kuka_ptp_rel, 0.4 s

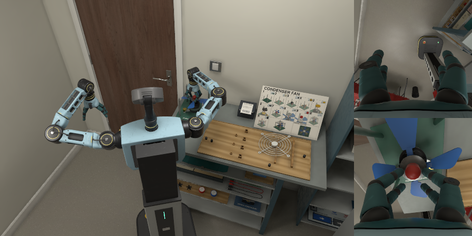R joints 98 50 -100 73 -84 88 -27, 562 -337 149, 0 0 -100, -65 -76 0, 34, tips 18 -25 131, 19 25 131, -19 25 131, -19 -25 131. L joints 126 80 -91 121 -66 115 -43, 339 322 313, 0 0 -100, 0 -100 0, 112, tips 19 66 131, 19 -66 131, -19 -66 131, -19 66 131. Torso joints 734. Base. Camera -994 19 1457, 72 -11 -69, -18 -98 -4

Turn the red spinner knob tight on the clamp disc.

R: PTP_REL {A1 -0.50, A2 1.09, A3 0.77, A4 -1.36, A5 -0.60, A6 0.55, A7 -51.74}
R: GRIP(34.1)
L: PTP_REL {A1 0.08, A2 -0.13, A3 0.06, A4 -0.17, A5 0.10, A6 0.12, A7 0.02}
SET_torso({t1 -1.1})
